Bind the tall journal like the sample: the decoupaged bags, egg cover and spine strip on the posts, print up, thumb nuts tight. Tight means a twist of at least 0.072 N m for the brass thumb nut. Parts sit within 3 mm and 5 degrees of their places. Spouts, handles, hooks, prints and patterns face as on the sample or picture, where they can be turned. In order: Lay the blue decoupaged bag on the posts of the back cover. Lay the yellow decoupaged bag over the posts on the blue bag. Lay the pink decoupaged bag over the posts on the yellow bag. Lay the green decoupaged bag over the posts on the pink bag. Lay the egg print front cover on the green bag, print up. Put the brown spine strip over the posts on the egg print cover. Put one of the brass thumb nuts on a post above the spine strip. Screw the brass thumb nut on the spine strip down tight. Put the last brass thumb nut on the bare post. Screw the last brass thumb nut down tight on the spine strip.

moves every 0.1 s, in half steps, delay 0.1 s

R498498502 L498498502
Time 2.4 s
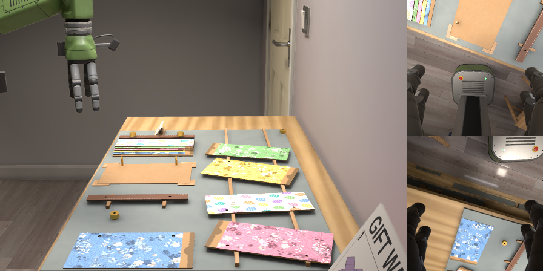C518 R408574446500600500469500595126t518426647i518574647m482574647r482426647e337533466 L429574546500600500531500405126t518574647i518426647m482426647r482574647e354527555

hold
Re504512498 Le502498500
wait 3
L496500500
hold
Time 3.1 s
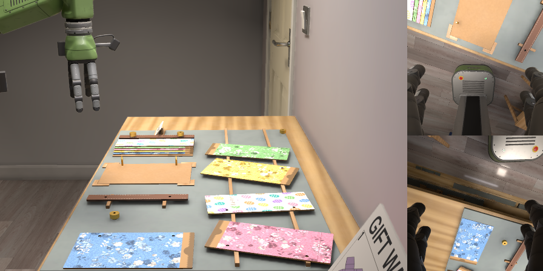C518 R409574446500600500469500595126t518426647i518574647m482574647r482426647e338535466 L429574546500600500531500405126t518574647i518426647m482426647r482574647e354526555

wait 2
B504502497
B511507492
B521512484
R502500506 B531517477
B539521471
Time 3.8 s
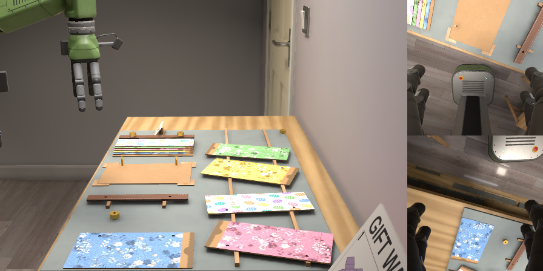C518 R409574446500600501471500596126t518426647i518574647m482574647r482426647e340535469 L431573545500600500529500404126t518574647i518426647m482426647r482574647e358527557

B545525467
B550528463
B554530461
B556530459
B555529459
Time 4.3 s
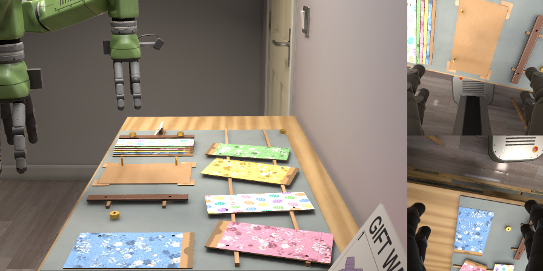C518 R420574454500600500482500598126t518426647i518574647m482574647r482426647e355535484 L454574550500600500518500402126t518574647i518426647m482426647r482574647e384527569

B552528461
B548526464
B543523468
B536520474
B527516480
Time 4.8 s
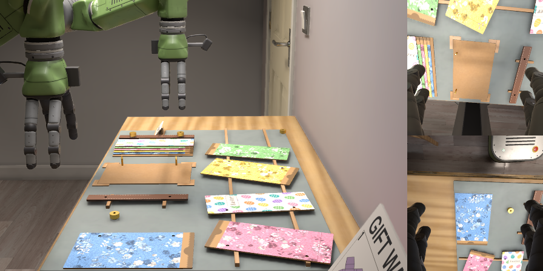C518 R436574460500600500497500600126t518426647i518574647m482574647r482426647e373535498 L484574549500600500503500400126t518574647i518426647m482426647r482574647e413527579

B518511487
B508505493
hold
hold
hold
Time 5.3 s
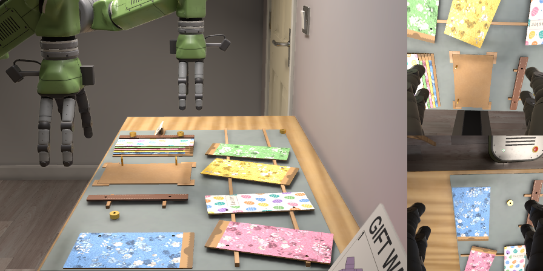C518 R440574462500600500502500600126t518426647i518574647m482574647r482426647e378535503 L492574549500600500498500400126t518574647i518426647m482426647r482574647e423527581

hold
hold
hold
hold
hold
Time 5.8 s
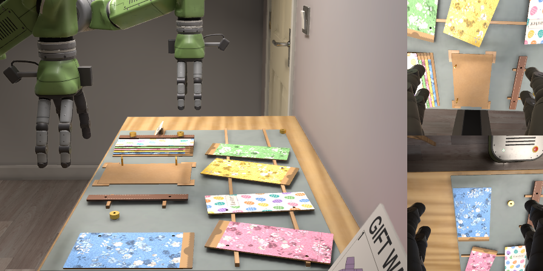C518 R439574461500600500502500600126t518426647i518574647m482574647r482426647e379535502 L491574548500600500498500400126t518574647i518426647m482426647r482574647e423526581

hold
hold
R498500501 L498500501
R501510502e502512499 L501510502e502510499
R501524502e502526499 L501526502e502526499
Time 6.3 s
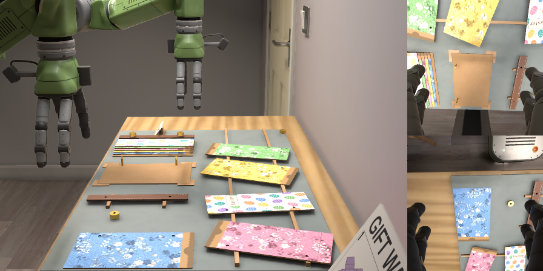C518 R439574461500600500502500600126t518426647i518574647m482574647r482426647e379535503 L491574548500600500498500400126t518574647i518426647m482426647r482574647e423527581

R499538502e500538500 L499540502e500540500
R499548502e500546500 L497548503e500546500
R497554503e500552500 L497552503e500548500
R496550501e500550500 L496550501e500548500
R498546501e502548499 L498546501e502546499
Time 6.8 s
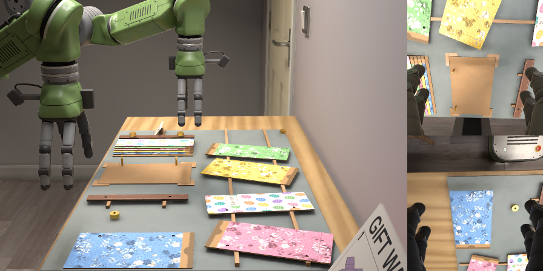C518 R439585461500600500502500600126t518426647i518574647m482574647r482426647e379545503 L491585548500600500498500400126t518574647i518426647m482426647r482574647e423537581

R498544501e502546499 L499544502e502546499
R499544502e502546499 L499544502e502546499
R499542502e502546499 L499544502e502546499
R499542502e502544499 L498542501e502544499
R498538501e502542499 L498538501e502542499
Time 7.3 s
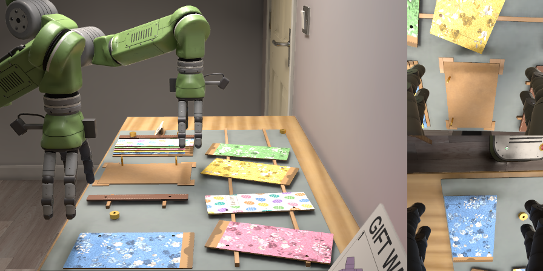C518 R439597461500600500502500600126t518426647i518574647m482574647r482426647e379558503 L491597548500600500498500400126t518574647i518426647m482426647r482574647e423549581

R498530501e502536499 L498528501e502538499
R498516501e502522499 L499516502e502522499
L499504502
hold
hold
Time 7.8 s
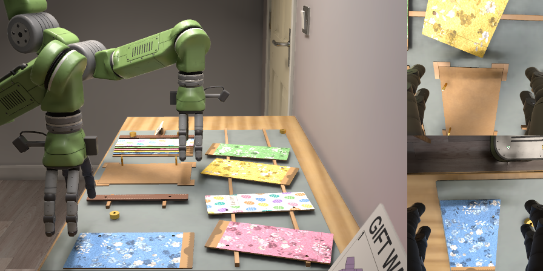C518 R439604461500600500502500600126t518426647i518574647m482574647r482426647e379565502 L491604548500600500498500400126t518574647i518426647m482426647r482574647e423557581

hold
R501498502 L499498502t500499500i500501500m500501500r500499500
R510500499t500506500i500494500m500494500r500506500 L504498514500496500500t500494500i500506500m500506500r500494500
R524500496t500511500i500489500m500489500r500511500e519492487 L510496528500494500500t500488500i500512500m500512500r500488500e503502503
R541498491t500509503i500487504m500487504r500513504 L517492549500490500500t500489500i500512500m500512500r500488500
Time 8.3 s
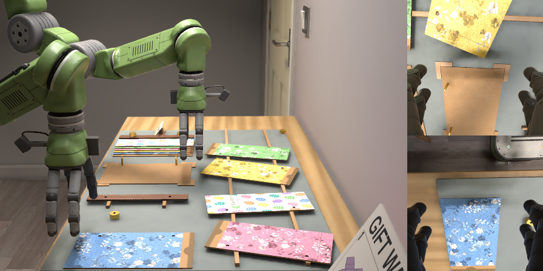C518 R441604460500600500502500600125t518430647i518570647m482570647r482430647e380565502 L492604550500600500500500400124t518570647i518430647m482430647r482570647e423557581

R553498490t500499499i500501499m500501499r500499499 L524488566500484500500t500491500i500511500m500511500r500489500
R560498490t500500499i500499499m500499499r500501499 L528488580500480500500t500494500i500511500m500511500r500489500
R560496490t500500498i500501498m500501498r500499498 L530484589500480500500t500495500i500511500m500511500r500489500
R546496494499502498500t500504500i500498499m500498499r500502499 L529484594500478500500t500495500i500504500m500504500r500496500
R530496496t500513502i500482502m500482502r500518502 L529484594500478500500t500493500i500504500m500504500r500496500
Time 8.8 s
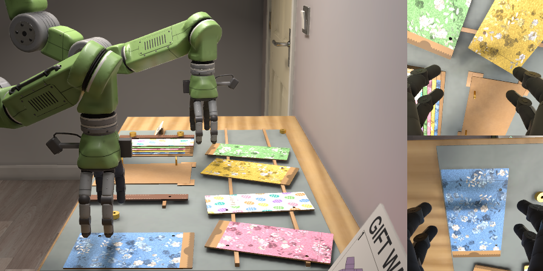C518 R456604457499600500502500600113t518435647i518564647m482564647r482436647e391563495 L499601569500600500515500401093t518557647i518448647m482448647r482552647e426556588

R514498498t500502500i500499500m500499500r500501500 L531482591500478500500t500499500i500504500m500504500r500496500
Rt500509501i500487502m500487502r500513502 L531482591502478499500t500490501i500523499m500523499r500477499
Rt500494498i500508498m500508498r500492498 L527486584502480499500t500499500i500501500m500501500r500499500
Rt500495499 L524488574502484499500t500495500i500504500m500504500r500496500
Rt500494499i500509498m500509498r500491498 L519490555500488500500t500501499i500490500m500490500r500510500
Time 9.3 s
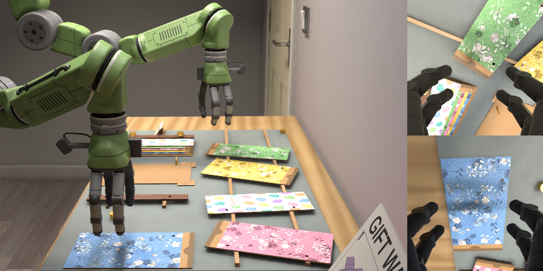C518 R459604457500600500503500600099t518441647i518556648m482556648r482444648e395563494 L508597592499600500534500406074t518549647i518459647m482459647r482541647e432552597

L512492538499492498500
R498498501 L505496519501496498500
L500498506502498499500
hold
hold
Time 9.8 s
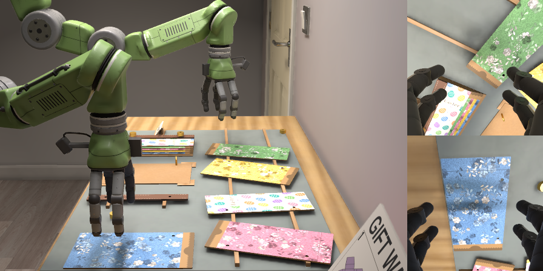C518 R459604457500600500503500600109t518437647i518562647m482562647r482438647e395563494 L510596599500600500539500408082t518549647i518452647m482452647r482548647e435550601

hold
hold
L496498501
R496498501
hold
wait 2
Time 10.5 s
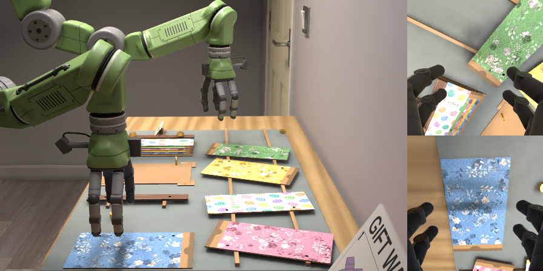C518 R459604457500600500503500600109t518437647i518562647m482562647r482438647e394563494 L510596599500600500539500408082t518549647i518452647m482452647r482548647e435550601

R499504502e504504499 L498502501e502504501
R499518502e504516499 L498516501e502516501
R498534501e502528499 L498532501e500528500
R498538501e502534499 L496538501e500532500
R498532501e502532499 L498532501e500532500
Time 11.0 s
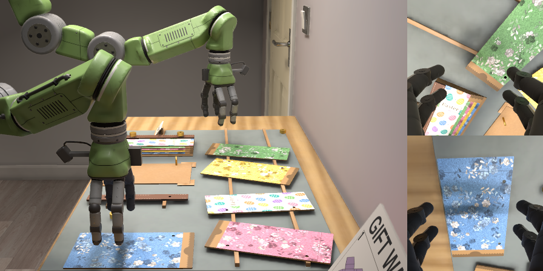C518 R459609457500600500503500600109t518437647i518562647m482562647r482438647e394567494 L510601599500600500539500408082t518549647i518452647m482452647r482548647e435553601

R498526501e504530499 L499528502e502530501
R498516501e505524497 L499516502e504524501
hold
hold
hold
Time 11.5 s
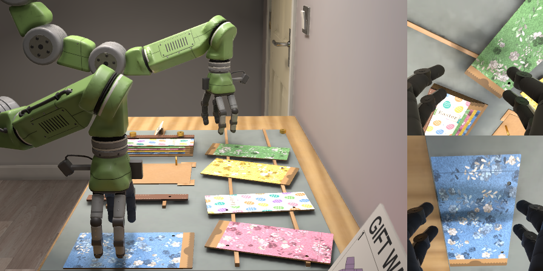C518 R459614457500600500503500600109t518437647i518562647m482562647r482438647e394573494 L510605600500600500539500408082t518549647i518452647m482452647r482548647e435560601

hold
R509510502499498502500
R518522506
R516528504501500502500
R505528503
R498518501500500500500
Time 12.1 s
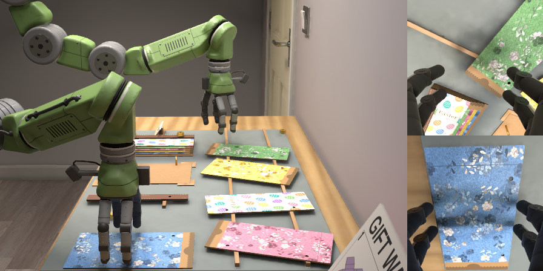C518 R462618458498600500502500600109t518437647i518562647m482562647r482438647e397575493 L510606600500600500539500408082t518549647i518452647m482452647r482548647e435560601

hold
hold
R498500501
Rt500504500i500497500m500497500r500503500
Rt500506500i500495500m500494500r500505500
Ri500495500r500505500
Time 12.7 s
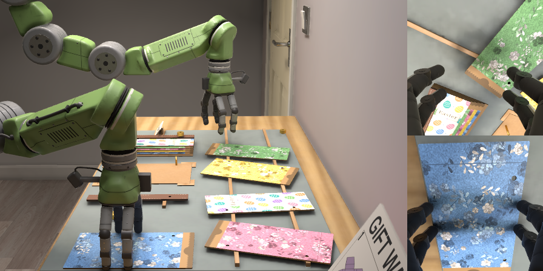C518 R462620458498600500502500600109t518438647i518562646m482563646r482438646e397576493 L510605600500600500539500408082t518549647i518452647m482452647r482548647e435560601

Ri500494500m500494500r500506500
Ri500499500m500498500r500506500
Rt500498501i500498501m500497501r500502501
Rt500502501i500492502m500491502r500508502
Rt500506501i500486502m500485502r500514502
Rt500509500i500483501m500482501r500518501
hold
Rt500508501
hold
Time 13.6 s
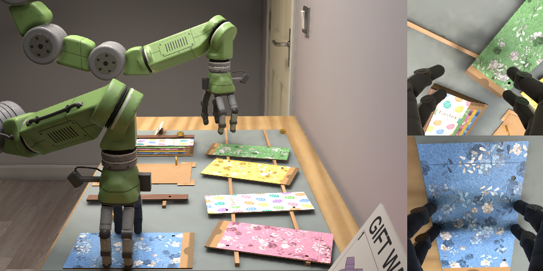C518 R462620458498600500502500600100t518442647i518558647m482558647r482441647e397576493 L510605600500600500539500408082t518549647i518452647m482452647r482548647e435560601

hold
R499490502
R499478502
R500460506499500498500
R500448515
R506448540499500498500
R512460569
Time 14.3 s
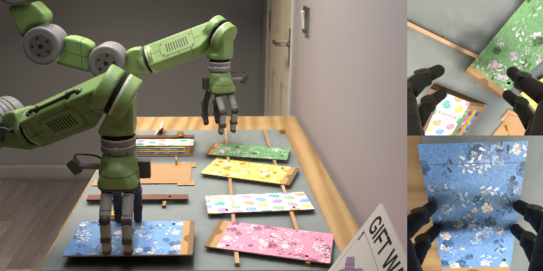C518 R462612459499600500502500600100t518442647i518558647m482558647r482441646e397572493 L510605599500600500539500408082t518549647i518452647m482452647r482548647e435560601

R516478591
R516492599502500499500
R513498602
R509500603
R505500604
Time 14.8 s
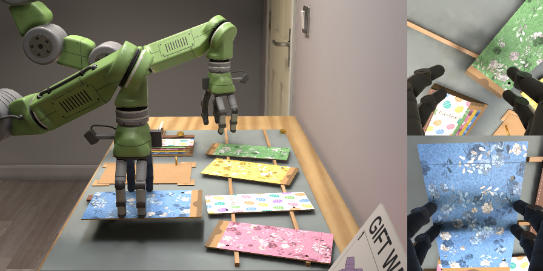C518 R466607482500600499502501600100t518442647i518558647m482558647r482441646e395571499 L510606600500600500539500408082t518549647i518452647m482452647r482548647e435560601

R501500605
R494500603
R491500604
R484500602
R482500602
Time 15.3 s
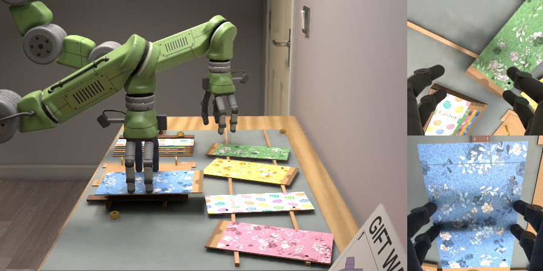C518 R466607510500600499502501600100t518442647i518558647m482558647r482441646e394573504 L510606600500600500539500408082t518549647i518452647m482452647r482548647e435560601

R477500601
R474500598
R472504590
R474510580
R481512559
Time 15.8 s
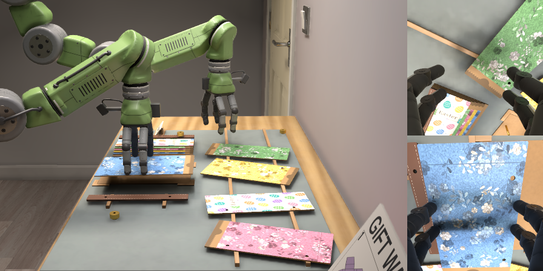C518 R460608536500600499502501600100t518442647i518558647m482558647r482441646e394573509 L510606600500600500539500408082t518549647i518452647m482452647r482548647e435560601

R487514537
R493508519
hold
hold
hold
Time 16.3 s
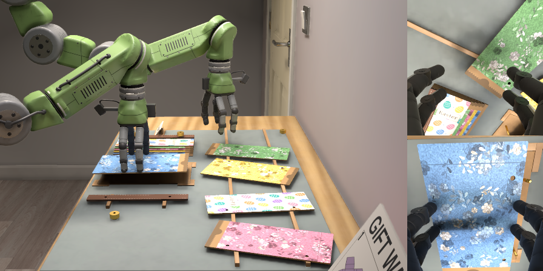C518 R457611546500600500502500600100t518442647i518558647m482558647r482441646e394576512 L510606600500600500539500408082t518549647i518452647m482452647r482548647e435560601

hold
hold
R499500498
hold
R499498498
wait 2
R501500510
R504502522e513496509
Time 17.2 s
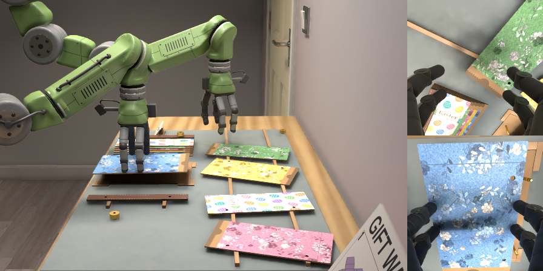C518 R458611545500600500502500600100t518442647i518558647m482558647r482441646e394576512 L510606600500600500539500408082t518549647i518452647m482452647r482548647e435560601

R504504530e512492515
R504504532e512490513 Le502500499
R502506522e509496512
R501506510e504500507 L498498499
R499506502e501502504
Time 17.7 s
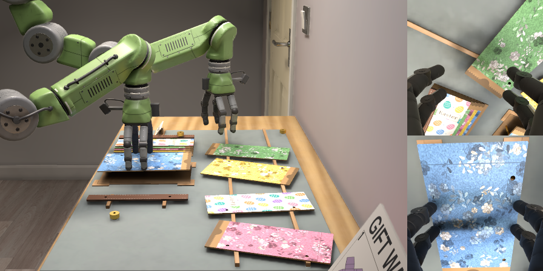C518 R459612552500600500502500600100t518442647i518558647m482558647r482441646e397574514 L510606600500600500539500408082t518549647i518452647m482452647r482548647e435560601

R498506501e498500501
hold
hold
hold
R498502499
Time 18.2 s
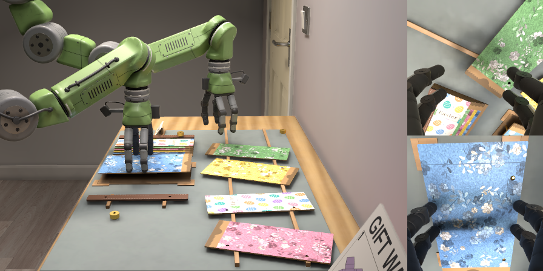C518 R459613553500600500502500600100t518442647i518558647m482558647r482441646e396574514 L510606600500600500539500408082t518549647i518452647m482452647r482548647e435560601

R498504499
R498506499499500498500
R498508501
R498510501
R498510499
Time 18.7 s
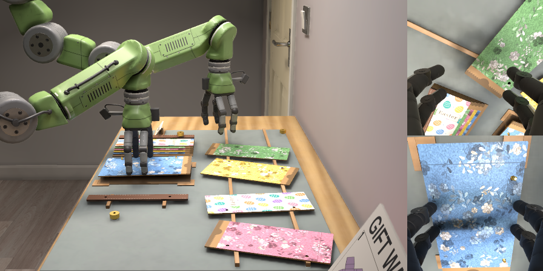C518 R459615553500600500502500600100t518442647i518558647m482558647r482441646e396576514 L510606600500600500539500408082t518549647i518452647m482452647r482548647e435560601

R498508499
R498508499
R499508498
R498510499
R498508501
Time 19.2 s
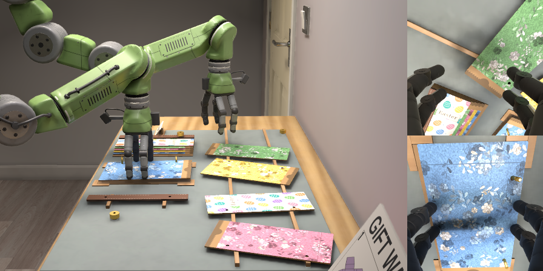C518 R459618552500600500502500600100t518442647i518558647m482558647r482441646e396577514 L510606600500600500539500408082t518549647i518452647m482452647r482548647e435560601

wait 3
R498500499t500507500i500486501m500485501r500516501
Rt500502500i500494501m500493501r500508501
Rt500496500i500503501m500503501r500499501
Rt500494500i500506500m500506500r500496500
R498496499t500493499i500507499m500507499r500495500
R498492499t500495499i500507499m500506499
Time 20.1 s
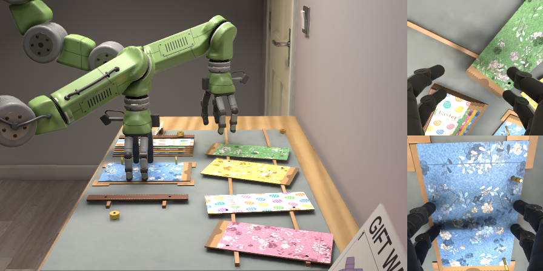C518 R459619553500600500502500600102t518440647i518559647m482559647r482440647e395578514 L510606600500600500539500408082t518549647i518452647m482452647r482548647e435560601

Rt500498500i500504500m500503500r500498500
Rt500501500i500501500m500501500
Ri500498500m500499500
hold
R500496500t500503500i500498500m500497500r500503500 L498498501e504510501
R500484500t500504500i500495500m500495500r500505500e505504503 L497498513500498500500e503508505
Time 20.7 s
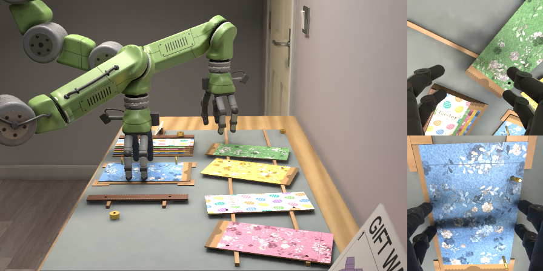C518 R459618552501600500502500600112t518436647i518564647m482564646r482436647e395577514 L510606600500600500539500408082t518549647i518452647m482452647r482548647e435560601

R501468498t500504500m500495500 L497500528500494500500
R514448498500502500500t500503500i500496500m500496500r500504500 L497498544500490500500
R532442498498506501500t500499500i500499500m500499500r500501500 L496500553500488500500
R564460498498512501500t500502501i500493501m500493501r500507501 L496498549500490500500
R590486497500516500500t500499500i500499500m500499500r500501500 L497500536500492500500
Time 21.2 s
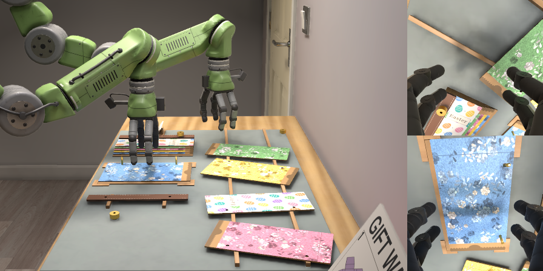C518 R464607552501600499505501600104t518440647i518559647m482559646r482441647e400572516 L510606609500600500546500411082t518549647i518452647m482452647r482549647e435561604

R605498497502516499500t500502500i500497500m500496500r500503500 L499500519
R606500494502516499500i500502500m500502500r500498500
R604500495499518498500m500502500r500498500
R602500495499518498500i500502500
R602500495501518498500
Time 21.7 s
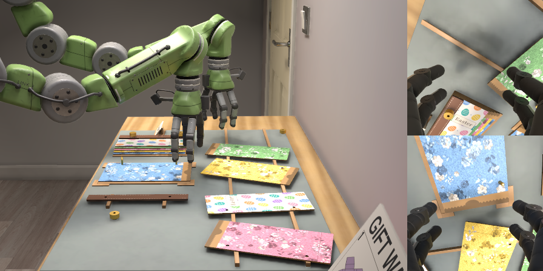C518 R492607552499600499521501598100t518442647i518558647m482557647r482442647e422567522 L510606613500600500548500412082t518549647i518451647m482451647r482549647e435561607

R602502495501518498500
R594510496501516496500
R584516496501514496500
R562518498501510498500
R541512497503508497500
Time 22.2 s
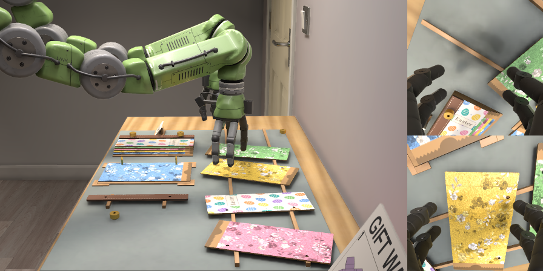C518 R517610551499600499534501594100t518442647i518558647m482558647r482442647e443555526 L510606613500600500548500412082t518549647i518451647m482451647r482549647e435561607

R518508497
hold
hold
R496498499499500498500
hold
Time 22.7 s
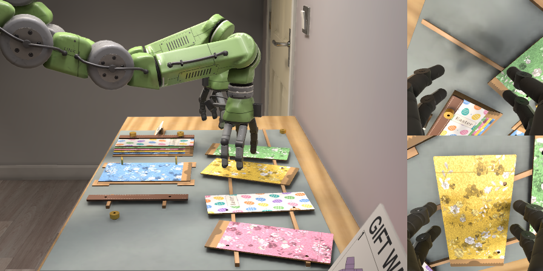C518 R521612550500600500537500593100t518442647i518558647m482558647r482442647e447550526 L510606613500600500548500412082t518549647i518451647m482451647r482549647e435561607

hold
hold
R498498499
hold
L497496497
hold
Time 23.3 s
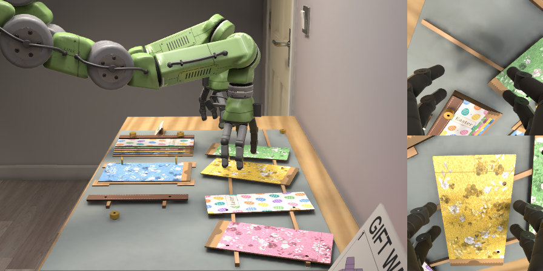C518 R521612551500600500537500593100t518442647i518558647m482558647r482442647e447550526 L510606613500600500548500412082t518549647i518451647m482451647r482549647e435561607

hold
hold
R507510496
R514524492
R512528493
R505526495
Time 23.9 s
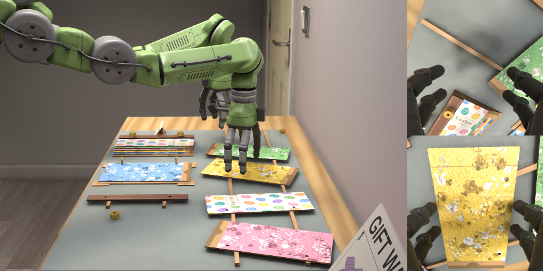C518 R523615550500600500536500593100t518442647i518558647m482558647r482442647e449548526 L510606613500600500548500412082t518549647i518451647m482451647r482549647e435561606

R499516498
hold
hold
R495502497500502500500r500501500
hold
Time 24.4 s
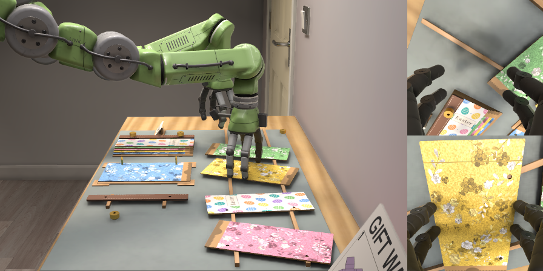C518 R524618550500600500537500593101t518442647i518558647m482558647r482441647e451546526 L509605613500600500548500412082t518549647i518451647m482451647r482549647e435561606

hold
Rt500504500i500498500m500498500r500503500
Rt500505500i500496500m500495500r500505500
hold
Rt500503500i500496500m500495500r500505500
Rt500498500i500495500m500495500r500501500
Rm500494500
Ri500495500m500494500
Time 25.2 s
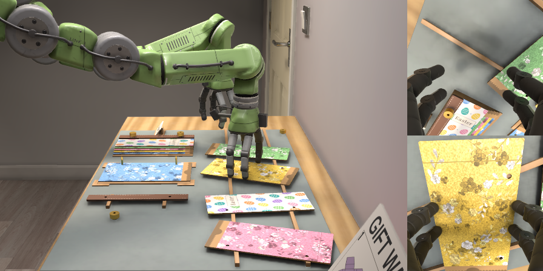C518 R524618550500600500537500593095t518444647i518555646m482554646r482443646e451546526 L510606613500600500548500412082t518549647i518451647m482451647r482549647e435561606

Ri500494500m500499500
hold
Ri500494500
Rt500504500i500495501m500495501r500506501
Rt500508501i500489501m500489501r500512502
Rt500511500i500484500m500483500r500517501
Rt500511501i500483500r500518501
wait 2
R495490497
R493476498
R485452500500498500500
